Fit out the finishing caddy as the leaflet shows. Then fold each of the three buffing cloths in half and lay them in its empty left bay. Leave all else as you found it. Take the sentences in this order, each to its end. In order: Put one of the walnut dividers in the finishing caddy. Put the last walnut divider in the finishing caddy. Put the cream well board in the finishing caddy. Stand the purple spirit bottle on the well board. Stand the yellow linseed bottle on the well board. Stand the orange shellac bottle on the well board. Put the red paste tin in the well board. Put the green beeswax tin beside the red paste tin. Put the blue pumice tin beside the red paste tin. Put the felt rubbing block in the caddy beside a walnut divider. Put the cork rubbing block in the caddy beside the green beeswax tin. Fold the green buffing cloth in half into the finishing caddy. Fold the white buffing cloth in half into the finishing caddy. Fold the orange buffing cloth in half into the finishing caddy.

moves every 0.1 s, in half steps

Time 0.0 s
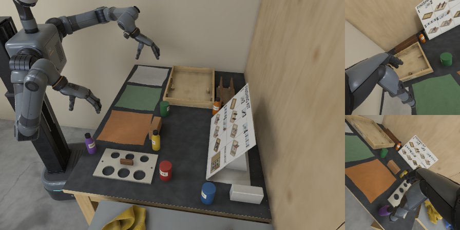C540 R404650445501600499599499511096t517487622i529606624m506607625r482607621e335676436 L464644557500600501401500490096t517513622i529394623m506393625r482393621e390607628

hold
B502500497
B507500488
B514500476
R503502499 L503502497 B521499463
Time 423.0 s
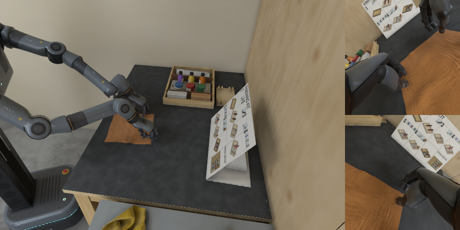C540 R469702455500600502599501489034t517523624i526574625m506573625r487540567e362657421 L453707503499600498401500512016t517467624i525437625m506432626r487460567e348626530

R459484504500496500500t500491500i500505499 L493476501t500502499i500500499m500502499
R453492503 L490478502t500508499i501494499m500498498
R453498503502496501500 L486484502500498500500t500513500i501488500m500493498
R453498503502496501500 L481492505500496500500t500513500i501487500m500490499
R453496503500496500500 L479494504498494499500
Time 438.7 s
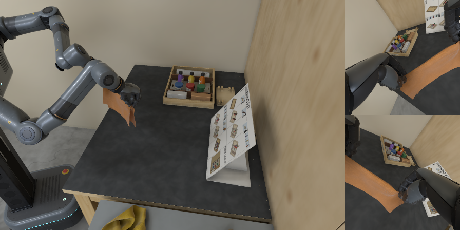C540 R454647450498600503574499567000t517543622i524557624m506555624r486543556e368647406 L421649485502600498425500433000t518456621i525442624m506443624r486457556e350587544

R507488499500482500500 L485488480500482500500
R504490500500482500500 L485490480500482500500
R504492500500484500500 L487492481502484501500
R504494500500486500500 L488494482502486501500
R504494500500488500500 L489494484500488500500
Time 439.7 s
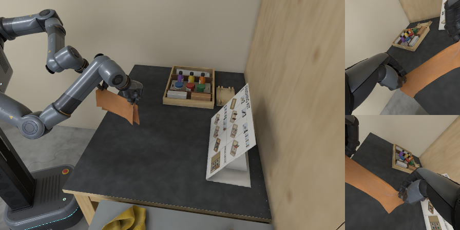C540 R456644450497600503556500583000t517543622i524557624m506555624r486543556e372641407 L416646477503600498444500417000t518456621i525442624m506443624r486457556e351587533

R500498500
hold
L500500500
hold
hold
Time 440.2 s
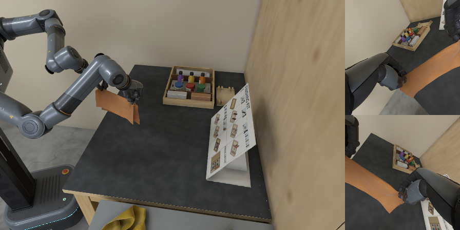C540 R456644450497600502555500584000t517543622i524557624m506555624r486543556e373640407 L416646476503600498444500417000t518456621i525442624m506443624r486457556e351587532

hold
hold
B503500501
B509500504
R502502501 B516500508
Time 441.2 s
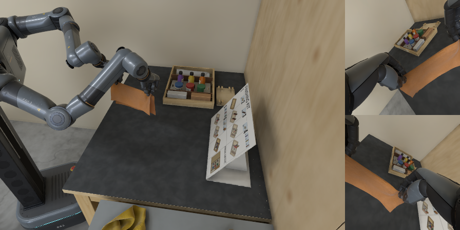C540 R472644466497600502550499587000t517543622i524557624m506555624r486543556e394641420 L431646490503600499449500414000t517456621i525442624m506443624r486457556e365587544

B554501525
B557501528
B560502530
B563502532
B566502531
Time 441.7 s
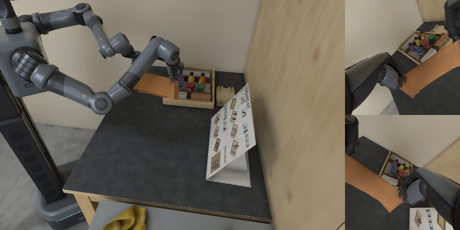C540 R504644502497600502540499592000t517543622i524557624m506555624r486543556e429641445 L459646521503600499460500409000t517456621i525442624m506443624r486457556e386587565

B566502530
R502500501 B566502531
B565502531
B564502530
B561502530
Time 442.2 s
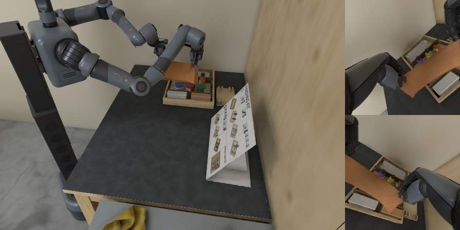C540 R532644542496600501528500596000t517543622i524557624m506555624r486543556e464641476 L486646556503600499471500404000t517456621i525442624m506443624r486457556e407587591

B558502528
B554502526
B549501522
B544501520
B538501518
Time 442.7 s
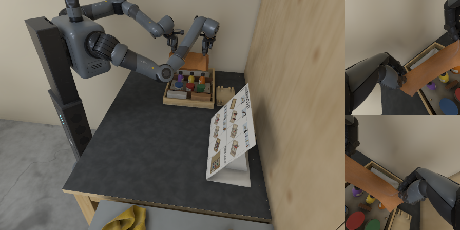C540 R549644574496600501520500598000t517544622i524557624m506555624r486543556e490641505 L502646584503600499479500402000t517456621i525442624m506443624r486457556e422587613

R498496495501500498500 B532501516
L497498497 B525501511
B518500507
B510500504
L495496496
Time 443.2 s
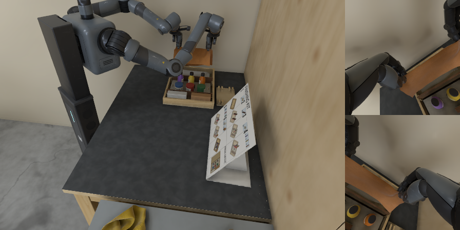C540 R557644592497600501515500599000t517544622i524557624m506555624r486543556e499641517 L510646599503600499484500401000t517456621i525442624m506443624r486457556e428587623

hold
hold
hold
hold
hold
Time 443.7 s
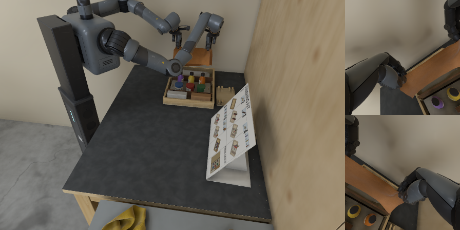C540 R557644592497600501515499599000t517544622i524557624m506555624r486543556e499641517 L510646599503600500484500401000t517456621i525442624m506443624r486457556e427587623

hold
hold
hold
hold
hold
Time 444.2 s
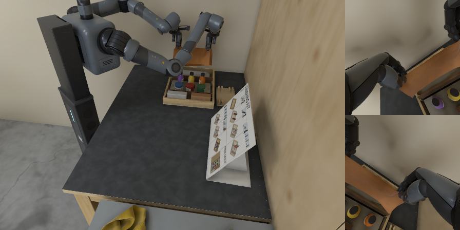C540 R557644592497600501515499599000t517544622i524557624m506555624r486543556e499641517 L510646599503600500484500401000t517456621i525442624m506443624r486457556e427587623

R500500500 L500500500
hold
hold
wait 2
R501504503 L501504503
R502508505 L502508505
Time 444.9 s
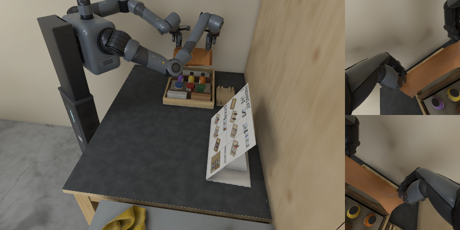C540 R557645592497600501515499599000t517544622i524557624m506555624r486543556e499641517 L510646599503600500484500401000t517456621i525442624m506443624r486457556e427588623

R503514508502502501500 L502512510500502500500
R504516511503504499500 L501516512
R503520512 L502520514501502498500
R505524513503502499500 L504522515
R505526513503504499500 L504524515499502497500
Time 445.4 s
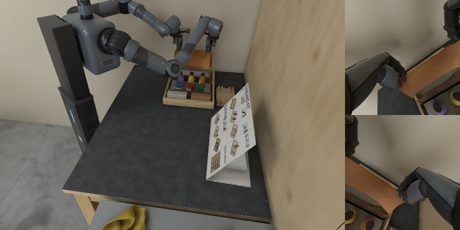C540 R558650596497600503517497598000t517544622i524557624m506555624r486543556e498642518 L511652603504600500482501402000t517456621i525442624m506443624r486457556e427590624

R503526512 L505526513
R503526512503504499500 L503526512501502498500
R504526511503504499500 L504526511
R502528505503504499500 L503526508500502500500
R502526505503504499500 L502526505500504500500
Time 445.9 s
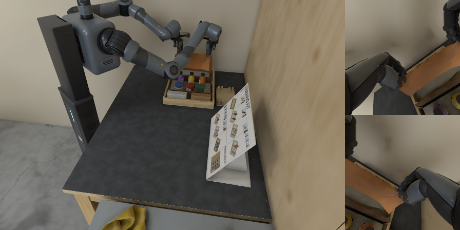C540 R559656598498600505521496598000t517544622i524557624m506555624r486543556e496645519 L512658606504600500481501402000t517456621i525442624m506443624r486457556e427594625

R502528505503506499500 L502526505
R501528503503506499500 L500528504500502500500
R500528500503504499500 L501528503500504500500e500506500
R500526500503504499500 L501526503
R500524500503504499500 L501522503501502498500
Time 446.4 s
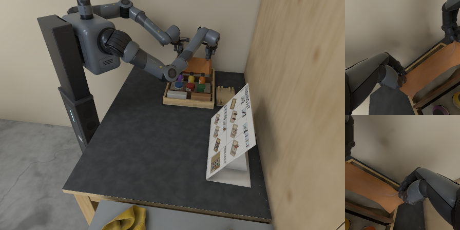C540 R560665599499600508526493596000t517544622i524557624m506555624r486543556e494649517 L513666607504600500477501403000t517456621i525442624m506443624r486457556e427597626

R501522503503504499500 L500522500
R501520503503504499500 L499518502500502500500
R500516500 L499514502
R500510500 L500510500
R500506500500502500500 L500508500
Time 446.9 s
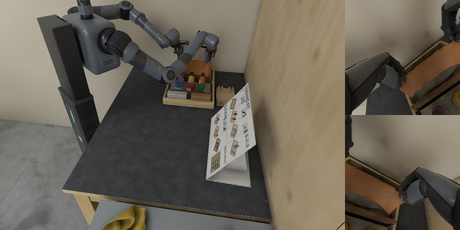C540 R560669600499600509528491596000t517543622i524557624m506555624r486543556e492651517 L513670607505600500476501403000t517456621i525442624m506443624r486457556e427599626

R500504500 L500504500
hold
hold
hold
hold
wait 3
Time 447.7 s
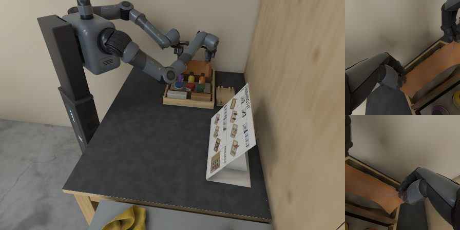C540 R560670600499600509528491595000t517543622i524557624m506555624r486543556e492652517 L513671607505600500476501403000t517456621i525442624m506443624r486457556e427599625

R499504497 L499504497
R500510496 L498510495498502499500
R499516493503500499500 L499516493
R500518491503502499500 L499518493
R498520490503504499500 L498520490500502500500
